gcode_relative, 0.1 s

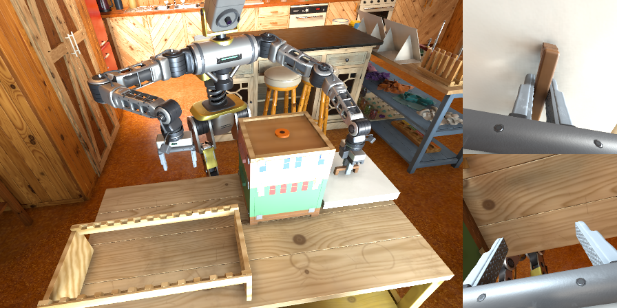R 399 -350 245, 0 0 -100, -33 -94 0, 90. L 585 292 82, 0 0 -100, 94 -33 0, 16. Base. Camera 1100 -482 821, -71 34 -62, 46 89 -4

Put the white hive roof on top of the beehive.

T2 G91 G1 X1.0 Y2.3 Z11.2 A0.0 B0.0 C0.0 S0.3
